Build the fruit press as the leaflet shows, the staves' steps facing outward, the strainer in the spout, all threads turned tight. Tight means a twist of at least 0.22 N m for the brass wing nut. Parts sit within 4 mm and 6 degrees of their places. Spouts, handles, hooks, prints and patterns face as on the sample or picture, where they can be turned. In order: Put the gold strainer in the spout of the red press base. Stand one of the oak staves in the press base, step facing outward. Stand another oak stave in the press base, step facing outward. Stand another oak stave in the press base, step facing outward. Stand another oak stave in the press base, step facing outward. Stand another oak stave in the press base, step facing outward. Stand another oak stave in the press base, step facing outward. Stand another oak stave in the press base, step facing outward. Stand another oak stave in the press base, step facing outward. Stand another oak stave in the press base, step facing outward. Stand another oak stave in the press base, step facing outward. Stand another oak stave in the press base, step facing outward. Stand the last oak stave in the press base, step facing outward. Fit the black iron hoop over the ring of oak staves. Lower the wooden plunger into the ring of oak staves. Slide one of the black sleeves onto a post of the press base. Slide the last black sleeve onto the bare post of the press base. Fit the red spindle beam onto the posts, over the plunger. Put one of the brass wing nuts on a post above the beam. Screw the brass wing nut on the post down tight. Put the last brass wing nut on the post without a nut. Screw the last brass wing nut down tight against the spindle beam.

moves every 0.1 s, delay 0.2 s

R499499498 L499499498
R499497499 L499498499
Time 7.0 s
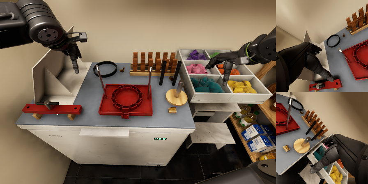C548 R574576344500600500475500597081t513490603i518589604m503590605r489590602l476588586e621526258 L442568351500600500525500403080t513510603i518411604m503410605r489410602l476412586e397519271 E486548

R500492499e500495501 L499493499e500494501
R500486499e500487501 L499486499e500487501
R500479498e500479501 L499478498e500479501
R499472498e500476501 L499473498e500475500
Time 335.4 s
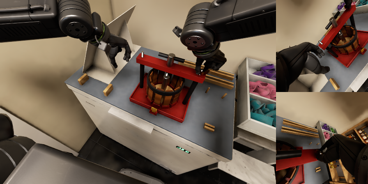C553 R556574333504600502592496540007t513526604i513553605m506538553r491536547l482535543e574495271 L484572342501600500433501426039t513487605i520436605m505435605r491466555l482467550e396528301 E517552

R506497493499500503500t500499500i500502500
R510497489499500503500t499499500i500502500
R515497486t500499500i500503500e509493487
R521496487500498501500t500493499i500507500m500499503r500499502l500499502e512493484
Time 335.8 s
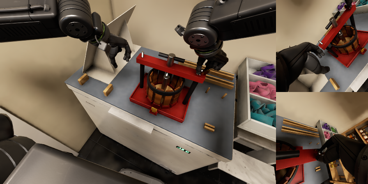C553 R556574333502600501592498540010t513523605i513554605m506538553r491536547l482535543e576495269 L484572342501600500433501426039t513487605i520436605m505435605r491466555l482467550e396528301 E517552

R525497490500496500500t500489499i500511500m500499506r500498503l500499503
R527497499500494500500t500491500m500499506r500499505l500498505
R526499509500494500500m500500505r500499504l500499503
R520499517500494500500m500500504r500500504l500500502
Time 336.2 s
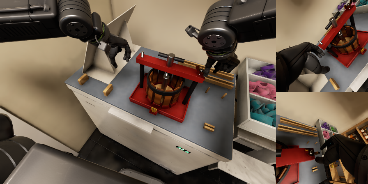C553 R563573329500600500591500542020t513517604i513561605m506537556r492535549l482534544e581493264 L484572342501600500433501426039t513487605i520436605m505435605r491466555l482467550e396528301 E517552

R511500522500494499500r500499502l501500501
R499500521500493499500r500500502l501500501
R491499518501493499500l500500501
R490499509501493500500r500500501l500500501
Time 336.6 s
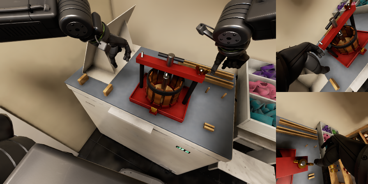C553 R570572334500600500587500549027t513512605i513566605m506536562r492534554l482533548e585495264 L484572342500600501433501426039t513487605i520436605m505435605r491466555l482467550e396528302 E517552

R493499501501494500500l500500501
R496500491500494500500e502496494
R496500484500494500500e503494490
R492499481500494500500e502493489
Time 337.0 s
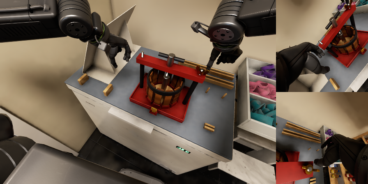C553 R567572339501600500583499556027t513512605i513566605m506536562r492534555l482533549e584497266 L484572342501600500433501426039t513487605i520436605m505435605r491466555l482467550e396528301 E517552

R485500482500494501500e500494493
R479500489500493501500
R475500498500493500500t499497500
R477500509500494500500t500496500
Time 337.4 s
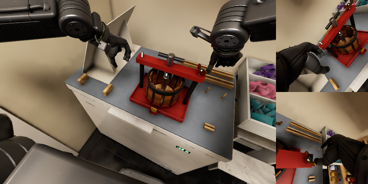C553 R564572333501600500579499562024t513514605i513566605m506536562r492534555l482533549e585494263 L484572342500600500433501426039t513487605i520436605m505435605r491466555l482467550e396528301 E517552

R481500518500494500500
R490500523500494500500
R499499525500493500500t503498500
R510499522500494500500e510514509
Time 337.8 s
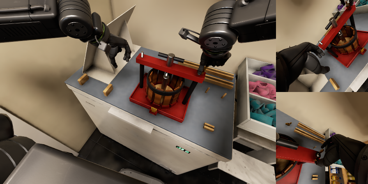C553 R556573336500600500573500568027t510512604i513566605m506536562r492534555l482533549e581495266 L484572342500600501433501426039t513487605i520436605m505435605r491466555l482467550e396528302 E517552

R518500517501494500500t504502500e519517505
R523500508501494500500t503504500e527517498
R525500499501494500500t502505500e529513492
R522500488500494500500t500506500e530511487
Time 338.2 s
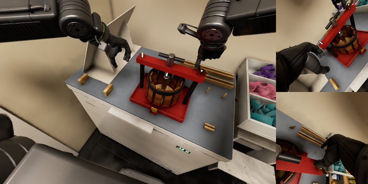C553 R558573344501600500568500574032t513507604i513566605m506536562r492534555l482533549e584499269 L484572342501600501433501426039t513487605i520436605m505435605r491466555l482467550e396528302 E517552

R516499481500493500500t499506500e529510484
R507499476500493500500t497505500
R498500475500493500500t496503500
R488500477500494500500t495500500
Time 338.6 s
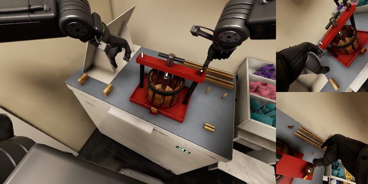C553 R565573342501600500562500579027t517512604i513566605m506536562r492534555l482533549e594503265 L484572342501600500433501426039t513487605i520436605m505435605r491466555l482467550e396528301 E517552

R480500483500494500500t496498500
R475500492500494500500t497496500
R474500502500493500500t499495500
R477500511500493501500t500494500
